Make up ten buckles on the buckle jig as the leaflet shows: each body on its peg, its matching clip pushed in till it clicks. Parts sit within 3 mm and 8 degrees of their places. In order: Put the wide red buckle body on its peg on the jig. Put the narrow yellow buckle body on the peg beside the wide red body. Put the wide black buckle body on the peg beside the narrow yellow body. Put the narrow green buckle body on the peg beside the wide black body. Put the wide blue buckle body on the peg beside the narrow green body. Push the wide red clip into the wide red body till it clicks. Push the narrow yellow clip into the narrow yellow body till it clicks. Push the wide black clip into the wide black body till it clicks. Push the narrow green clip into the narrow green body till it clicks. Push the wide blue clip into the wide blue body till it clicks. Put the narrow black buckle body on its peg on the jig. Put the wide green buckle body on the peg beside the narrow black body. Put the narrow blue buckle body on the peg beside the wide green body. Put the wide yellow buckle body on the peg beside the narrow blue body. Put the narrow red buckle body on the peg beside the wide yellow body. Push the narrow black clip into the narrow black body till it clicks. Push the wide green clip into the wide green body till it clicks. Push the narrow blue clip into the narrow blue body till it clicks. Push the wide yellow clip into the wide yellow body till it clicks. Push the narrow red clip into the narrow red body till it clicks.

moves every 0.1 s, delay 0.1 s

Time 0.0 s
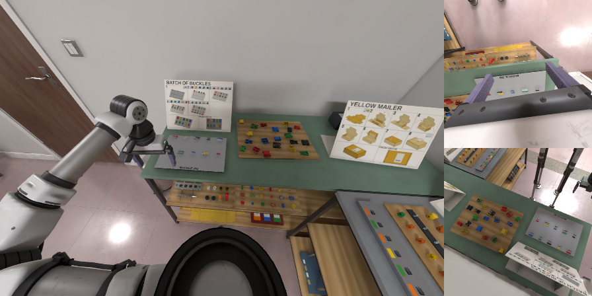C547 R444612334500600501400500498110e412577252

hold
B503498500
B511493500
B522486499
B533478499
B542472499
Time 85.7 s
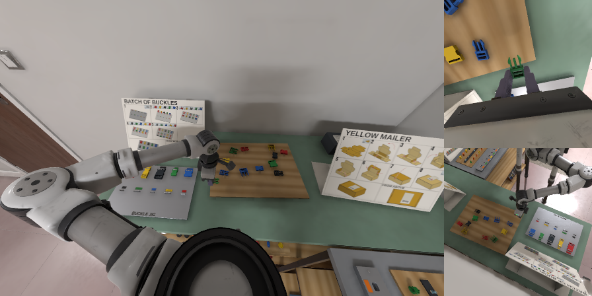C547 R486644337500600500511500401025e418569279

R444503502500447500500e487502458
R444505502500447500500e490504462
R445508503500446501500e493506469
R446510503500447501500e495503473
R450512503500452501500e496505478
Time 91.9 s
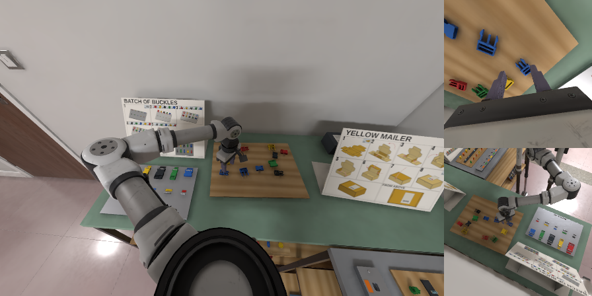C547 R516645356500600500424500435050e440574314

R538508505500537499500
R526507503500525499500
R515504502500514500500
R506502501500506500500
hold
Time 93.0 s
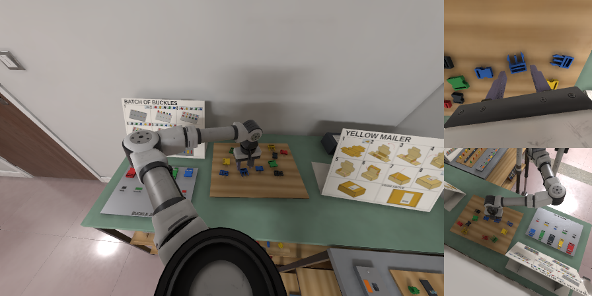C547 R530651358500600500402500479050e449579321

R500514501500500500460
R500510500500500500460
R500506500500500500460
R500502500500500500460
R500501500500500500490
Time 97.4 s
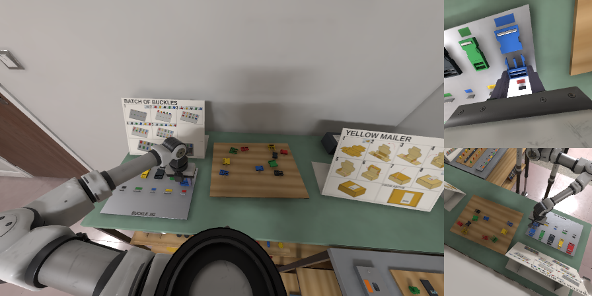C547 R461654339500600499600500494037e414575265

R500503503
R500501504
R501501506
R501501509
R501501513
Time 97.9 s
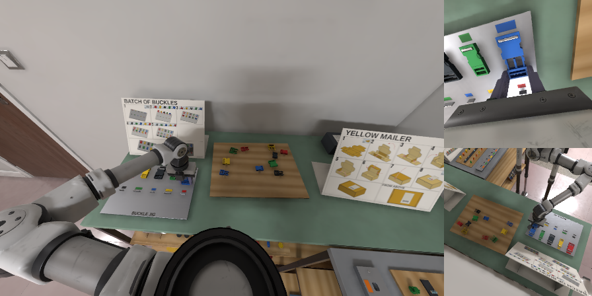C547 R462654342500600499600500494037e414576268

R500501515
R501501513500501500500
R501501510
hold
R500501503
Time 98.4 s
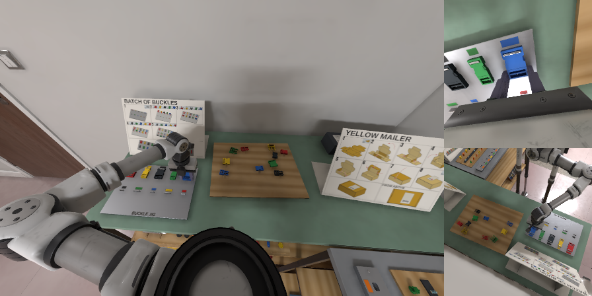C547 R462654346500600498600500493037e416576273

R500501500
R500501497
R500501497
hold
R500501498
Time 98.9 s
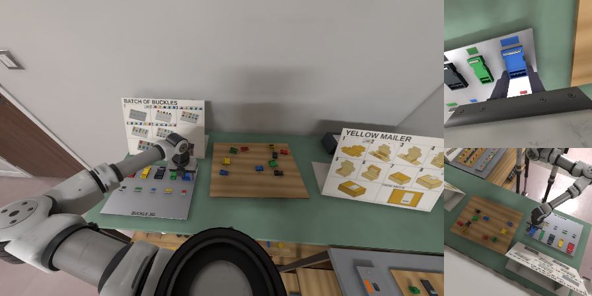C547 R462654346500600500600500493037e415576271

hold
hold
R500501499499500500512
R500501500
R500501501
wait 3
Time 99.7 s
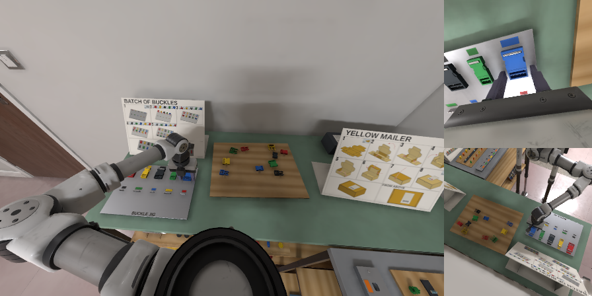C547 R462655346500600499600500493049e415576272

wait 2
R500492500
R502484500
R509479503
R520479506500501500489
R536482512500502500500
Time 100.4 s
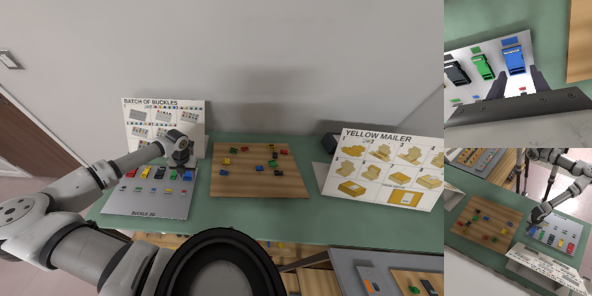C547 R465647347500600499600500492049e416572274

R549487516500502500500
R557493518500503500500
R560497519500503500500e524504550
R561500519501503500500
R561500520501502500500
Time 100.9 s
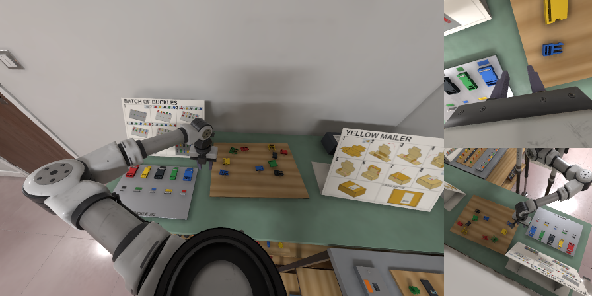C547 R493643356500600499599500488038e427572297

R560500520500503500500
R561500519500503500500
R561500519501503500500
R561500519501503499500
R560500520501503499500
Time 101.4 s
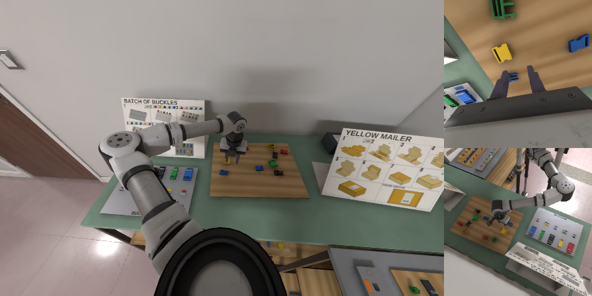C547 R521643365499600499599501483038e448573320

R560500519501503500500
R561501519501503500500
R561503519
R561506520500503499500
R560508519501503499500
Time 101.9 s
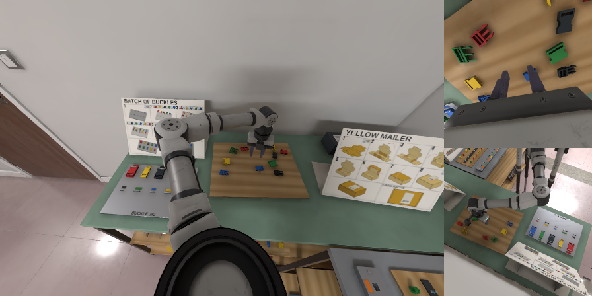C547 R552644375500600499598500479038e476575335

R554508517501503500500
R545508515501502500500
R531507511
R517505506
R506502503
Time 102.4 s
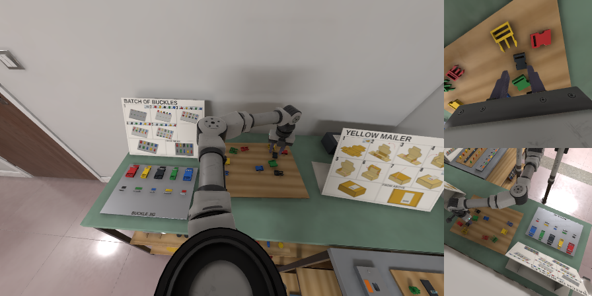C547 R575648382500600499597500475038e497579339

hold
hold
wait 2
R500507501500501500500
R499514502500502500500
R499517501
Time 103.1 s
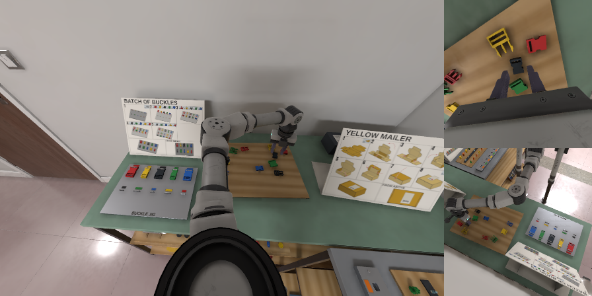C547 R576650382500600500597500474038e498580339

R499514501500501500462
R500510500
hold
R500502500
hold
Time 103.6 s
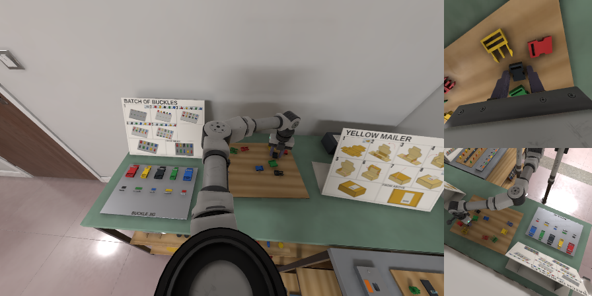C547 R576655383500600500596500473026e498582339

hold
R500493500
R498485500
R490477498
R479475494500499500500
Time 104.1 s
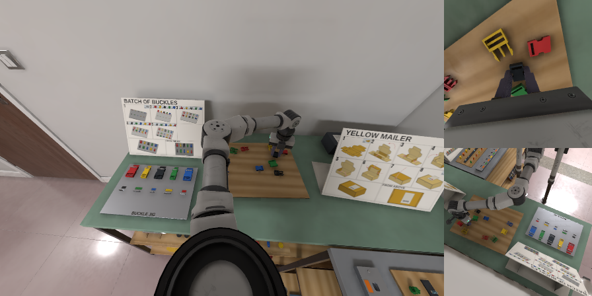C547 R575652383500600500596500473025e496580339

R463479489500498500500e457491494
R449485485e446494490
R440493483499498500500e438494484
R436497481499498500500
R435500481499498500500
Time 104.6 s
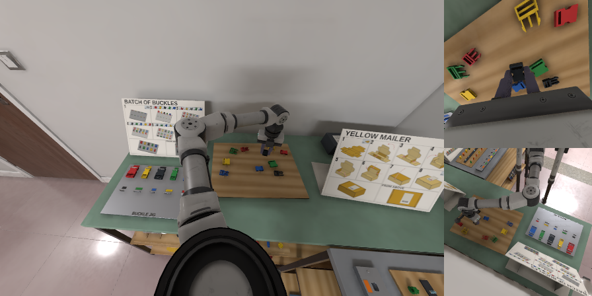C547 R552644376500600501597500476025e469576333

R435500481499498500500
R436500481
R436500481499498501500
R435500482499498501500
R435501482499498500500
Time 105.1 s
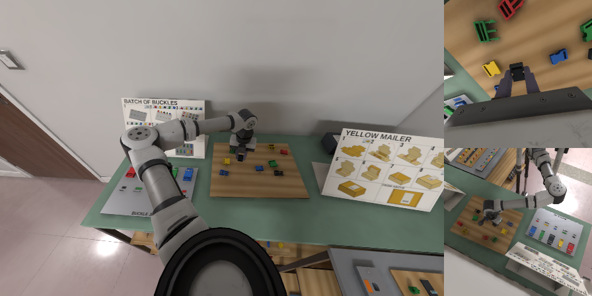C547 R520643366500600500598500479025e442573315

R435501481499498500500e456501453
R436500481500498500500
R436500481500498500500
R436500481
R436500481499498500500
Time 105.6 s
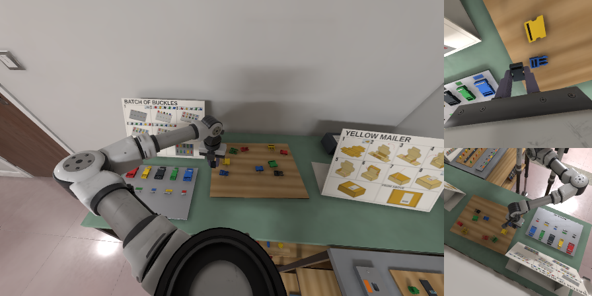C547 R487644357501600500598499482025e422573290

R436500482
R436500482499498501500
R436500481500498501500e486499451
R436500481500498500500e489503453
R436501481500498500500
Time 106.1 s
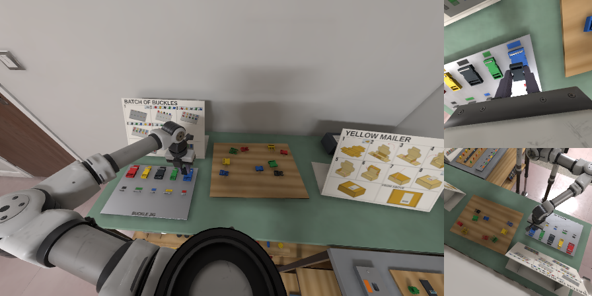C547 R451643346501600500599500486025e414571265

R436500482500498500500
R436501482500498501500
R436501481499498501500
R436502481499498500500
R436503481500498500500
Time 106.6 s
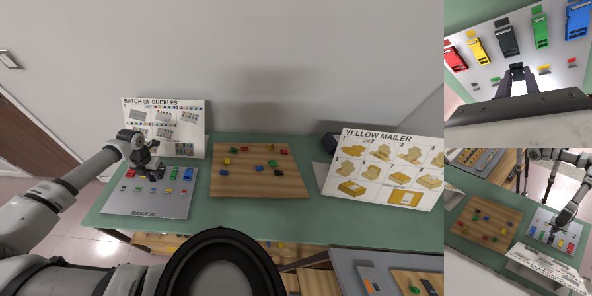C547 R421644338500600500599500489025e413572248

R437505482500498501500
R443505484500498501500
R452505486
R467504490
R482503495
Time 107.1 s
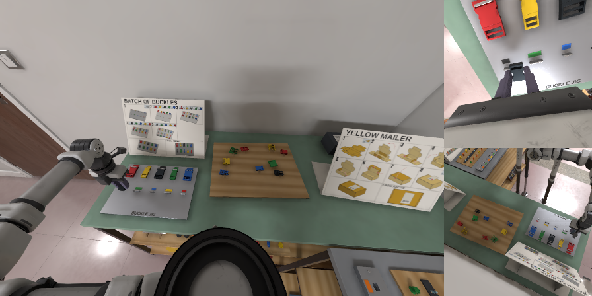C547 R393646329501600500600499492025e413574242

R493502498
R498501500500499500500
hold
hold
hold
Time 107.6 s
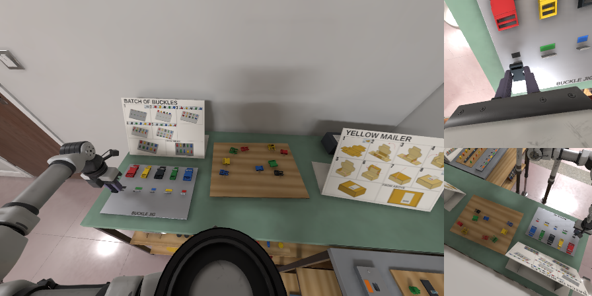C547 R390647329500600500600500492025e413574242

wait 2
R500500498
R501501496
R501505497
R500510499
R500512500
R500510500
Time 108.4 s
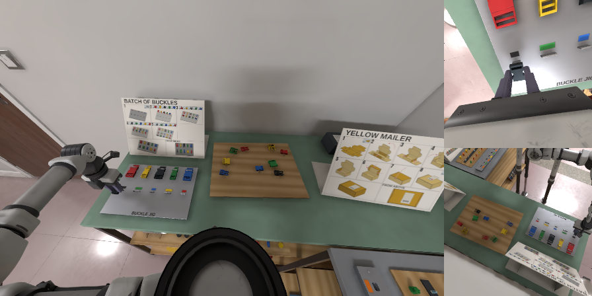C547 R390649328500600500600500492025e413576242

R500509500
R500509500
R500508500
R500506500
hold
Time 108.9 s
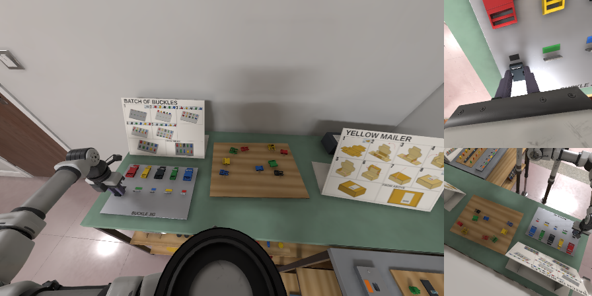C547 R390654328500600500600500492025e413578242

hold
hold
R500500500500500500511
hold
hold
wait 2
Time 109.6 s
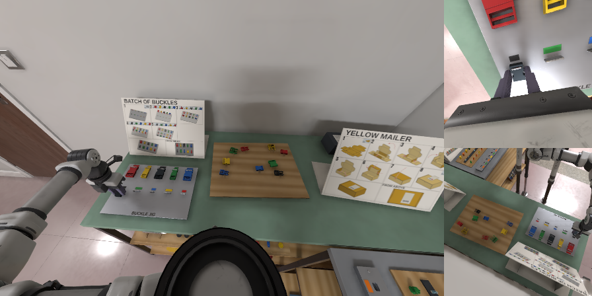C547 R390654328500600500600500492036e413578242

hold
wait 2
R500492500500500500514
R502484500e500495499
R510479502500499500500
R522479505
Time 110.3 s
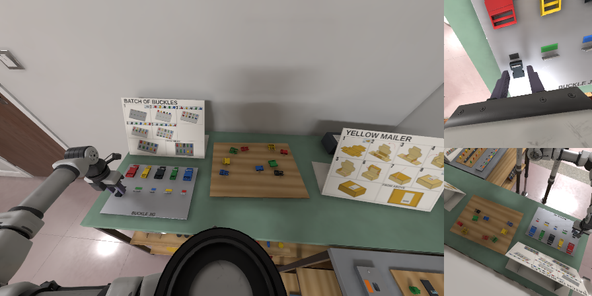C547 R393648328500600500600500493050e413576241

R539482509500499500500
R553487512500498500500
R562493515500497500500
R565497516
R567500516500498500500
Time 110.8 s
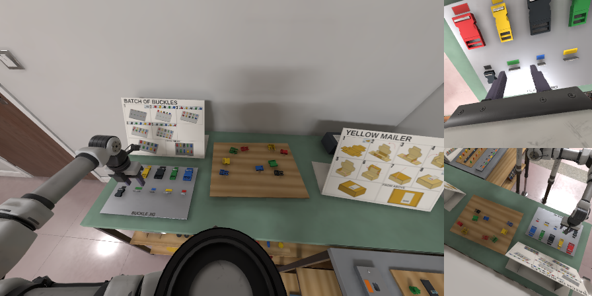C547 R421643335500600500600500496050e413571245

R567500515500498500500e500500526
R567500515500497500500e501501531
R566500515e502503535
R566500515500498499500e504500538
R566500515500498499500e507499543
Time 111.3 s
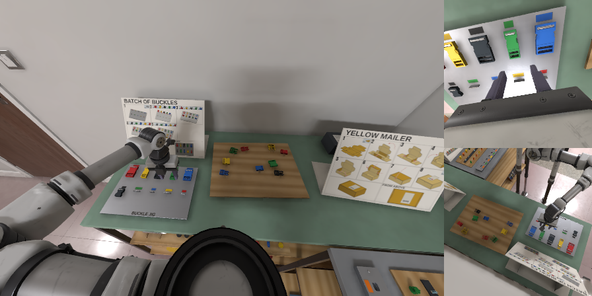C547 R452643342500600500600500500050e414571261

R567500515500497500500e510501548
R567500516
R567500516500498499500
R566500515500498499500
R566500515501497500500
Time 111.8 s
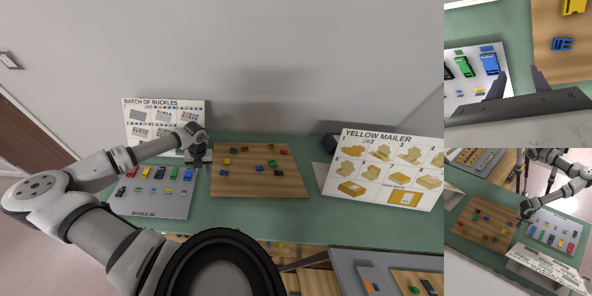C547 R486643349500600499600500504050e422571288

R566500515501497500500
R566500516
R567500515500498499500
R567500515500498500500
R567500515501497500500
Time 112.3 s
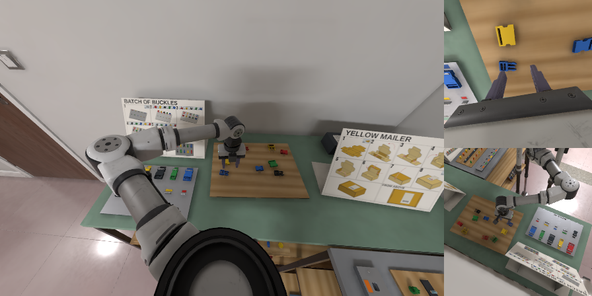C547 R520643357500600499600500509050e442572315

R566501516
R566503515501498499500
R566506515500498499500
R565508515500497500500
R559509514501498500500e555511521
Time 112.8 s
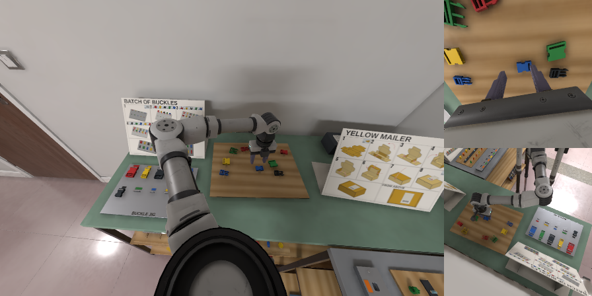C547 R554645365500600499599500513050e470575333

R550509512501498500500
R533507508
R518504505
R507503502
hold
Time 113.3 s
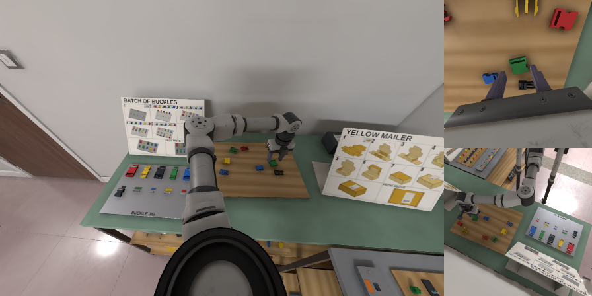C547 R569648369500600500599500515050e486577337

hold
hold
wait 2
R500507500
R500513500500499500500
R500516500
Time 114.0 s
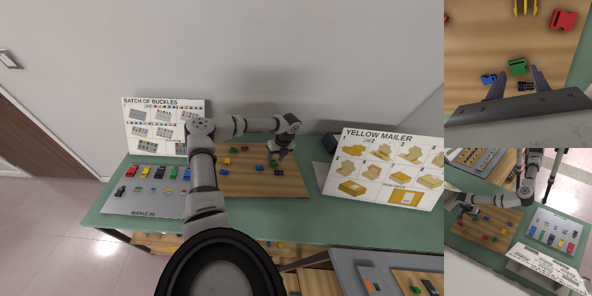C547 R569650369500600500599500515050e486579338

R500514500500500500460
R500510500500500500460
R500505500500500500460
R500502500
hold
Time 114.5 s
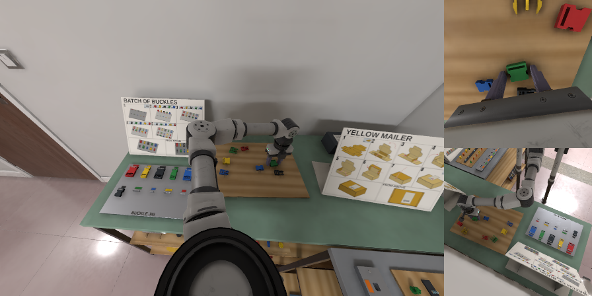C547 R569655368500600500599500516038e486581338

R500500500500500500462
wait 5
R500493500
R498484500
R490477498
R479476494500501500500
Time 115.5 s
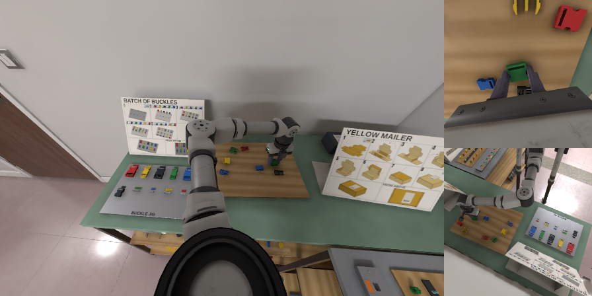C547 R569651368500600500599500516037e484578337

R462479490
R447485487500502500500
R438492484499503500500
R436497483499503500500
R435499483499503500500
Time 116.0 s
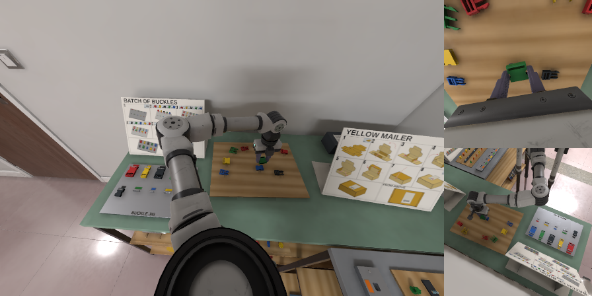C547 R546643362500600500599500512037e459572328

R434500483e444499462
R434500482499502500500
R435501483499503500500
R435500483499503501500
R435500483500503501500
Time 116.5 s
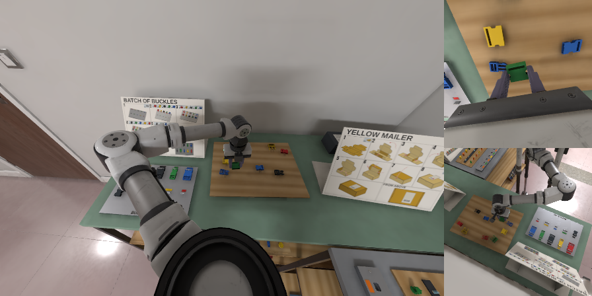C547 R512642354501600500600499508037e433570306

R435500483500503500500
R435500483
R435500483499502500500
R435500483499503501500e478499445
R435501483499503501500e482502446
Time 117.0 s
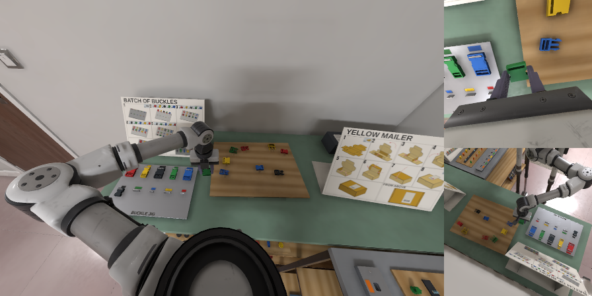C547 R479642345501600500600499503037e417569277

R435501483500503500500
R435500483500502500500
R435500483500502500500
R435501483500503500500
R435503483500503500500
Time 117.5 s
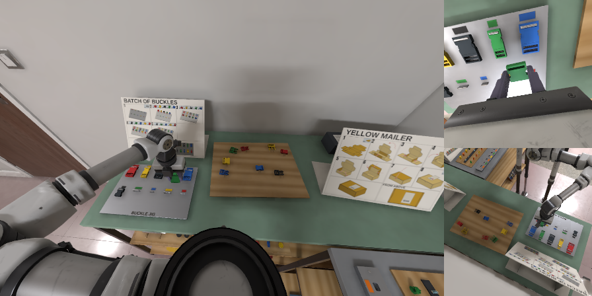C547 R446643336501600500600499498037e413569251

R435504483499502501500
R436505484499502501500
R442505485500503501500
R451505487e501507482
R467504491
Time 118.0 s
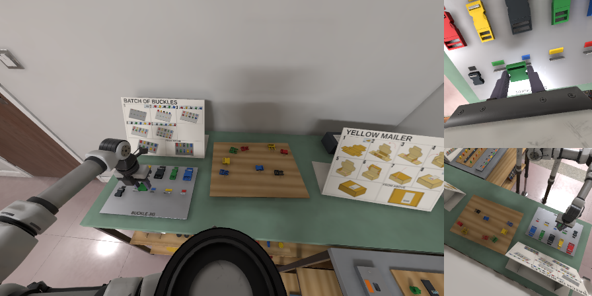C547 R415645328500600500600500494037e413571238

R481503495500501500500
hold
R498501500
hold
hold
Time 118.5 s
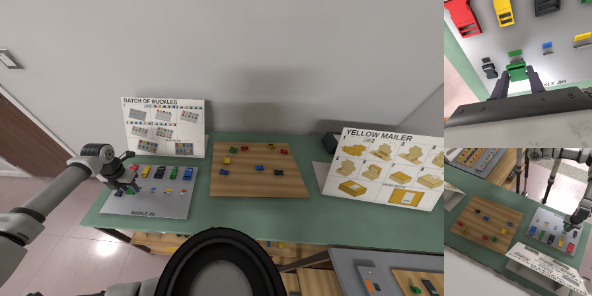C547 R407646326500600500600500493037e413572237

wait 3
R501506500
R501511500500499500500
R501512500
R500509500
R500508500
